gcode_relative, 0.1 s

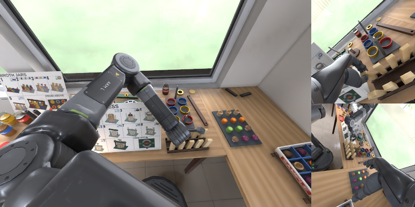R 448 -400 384, 0 0 -100, 17 99 0, 96, tips 15 -12 123, 21 106 124, 4 106 125, -13 107 122, -28 104 102. L 362 91 115, 0 0 -100, -85 -53 0, 7, tips 15 -34 124, 24 -56 126, 7 -57 125, -10 -40 62, -21 -40 56. Base. Head 27 48. Camera 63 33 684, 59 31 -75, 46 -89 0

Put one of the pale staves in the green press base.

T2 G91 G1 X0.8 Y0.1 Z16.0 A0.0 B0.0 C0.0 S0.0
T2 M100 (ring) 0.0 0.1 -1.7
T2 M100 (little) 0.8 -1.1 -1.6
